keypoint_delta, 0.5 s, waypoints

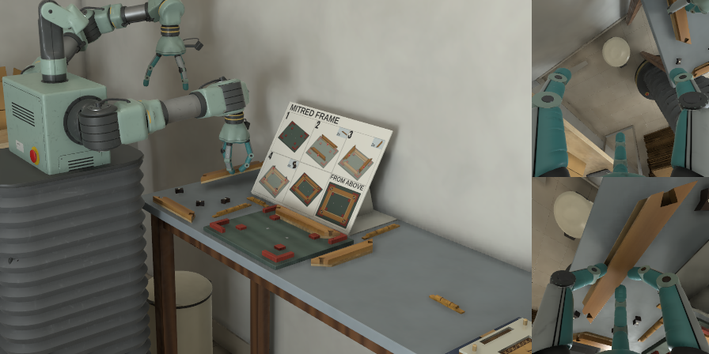R -92 766 2333, 1 100 0, 61 0 -79, 31, tips 0 -30 147, 17 11 145, -18 11 146. L -300 526 2489, 0 100 0, 61 0 -79, 142, tips 0 82 147, 71 -41 147, -71 -41 147. Base. Camera 816, 0 32 95, 100 -1 0

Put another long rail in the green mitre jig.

R424478365519499495477500507t500507498i500495499m499496499 L500500499500499500500499500 B500500500
